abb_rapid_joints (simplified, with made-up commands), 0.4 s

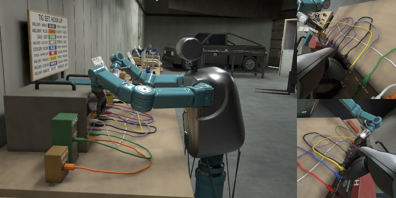R joints 92 32 -39 75 94 -103 -49, 584 -191 994, 6 0 -100, -1 100 0, 8, tips 15 33 124, 23 56 126, 7 57 126. L joints 105 33 -73 75 101 -86 -57, 610 167 941, 17 19 -97, 9 97 20, 7, tips 16 -37 124, 24 -58 126, 7 -59 125. Torso joints 171. Base. Camera 314 1554 1324, 3 -98 -21, -100 -4 3
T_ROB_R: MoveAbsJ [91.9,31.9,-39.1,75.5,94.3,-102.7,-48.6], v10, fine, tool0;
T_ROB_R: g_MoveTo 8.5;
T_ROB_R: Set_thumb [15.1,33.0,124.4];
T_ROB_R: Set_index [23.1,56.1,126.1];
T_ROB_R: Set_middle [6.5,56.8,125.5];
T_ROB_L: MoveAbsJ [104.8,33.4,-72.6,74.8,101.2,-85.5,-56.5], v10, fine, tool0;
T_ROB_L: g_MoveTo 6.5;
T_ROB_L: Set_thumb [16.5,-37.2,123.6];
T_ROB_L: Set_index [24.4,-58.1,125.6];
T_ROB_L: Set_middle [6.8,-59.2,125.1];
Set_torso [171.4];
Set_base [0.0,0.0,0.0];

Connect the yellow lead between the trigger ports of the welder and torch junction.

T_ROB_R: MoveAbsJ [91.9,32.0,-39.1,75.7,94.3,-102.7,-48.5], v10, fine, tool0;
T_ROB_R: g_MoveTo 0.0;
T_ROB_R: Set_thumb [18.2,53.4,117.3];
T_ROB_R: Set_index [21.4,44.2,121.9];
T_ROB_R: Set_middle [6.0,49.5,122.2];
T_ROB_L: MoveAbsJ [104.6,34.3,-72.4,77.2,100.9,-85.0,-55.0], v30, fine, tool0;
T_ROB_L: g_MoveTo 0.0;
T_ROB_L: Set_thumb [17.4,-59.7,113.7];
T_ROB_L: Set_index [21.0,-43.4,119.7];
T_ROB_L: Set_middle [5.6,-47.6,119.6];
Set_base [0.3,0.0,0.0];
